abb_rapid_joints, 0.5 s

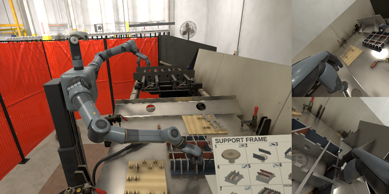R joints 24 58 -38 76 26 -40 58, 661 -478 76, 13 -5 -99, 92 -36 14, 0, tips 21 41 121, 25 58 124, 6 44 74, -13 40 66. L joints 74 101 -44 126 103 -69 28, 514 241 485, 0 -1 -100, -92 39 0, 45, tips 17 -16 123, 26 -78 125, 6 -77 125, -15 -78 121. Torso joints 867. Base. Camera 315 -1128 714, 14 93 -34, 98 -17 -5
T_ROB_R: MoveAbsJ [23.7,57.9,-38.4,75.9,25.9,-39.9,57.8], vmax, fine, tool0;
T_ROB_R: g_MoveTo 0.0;
T_ROB_R: Set_thumb [21.4,40.8,121.3];
T_ROB_R: Set_index [24.5,58.4,123.6];
T_ROB_R: Set_middle [5.6,43.8,74.2];
T_ROB_R: Set_ring [-13.1,40.3,66.4];
T_ROB_L: MoveAbsJ [74.0,100.6,-44.3,125.7,102.7,-68.8,28.0], vmax, fine, tool0;
T_ROB_L: g_MoveTo 44.9;
T_ROB_L: Set_thumb [17.2,-16.2,123.2];
T_ROB_L: Set_index [26.4,-77.8,124.6];
T_ROB_L: Set_middle [5.6,-77.3,124.8];
T_ROB_L: Set_ring [-15.4,-78.1,120.6];
Set_torso [867.3];
Set_base [0.0,0.0,0.0];

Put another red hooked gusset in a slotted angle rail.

T_ROB_R: MoveAbsJ [23.7,57.8,-38.4,75.9,25.7,-39.9,57.9], vmax, fine, tool0;
T_ROB_R: g_MoveTo 9.5;
T_ROB_R: Set_thumb [24.9,24.7,125.1];
T_ROB_R: Set_index [24.7,61.4,123.5];
T_ROB_R: Set_middle [5.6,44.0,74.6];
T_ROB_R: Set_ring [-13.3,40.3,66.5];
T_ROB_L: MoveAbsJ [73.9,100.8,-44.3,125.6,102.8,-68.7,27.9], vmax, fine, tool0;
T_ROB_L: Set_thumb [17.1,-16.3,123.2];
T_ROB_L: Set_index [26.6,-78.5,124.6];
T_ROB_L: Set_middle [5.6,-77.5,124.8];
T_ROB_L: Set_ring [-15.4,-78.1,120.4];
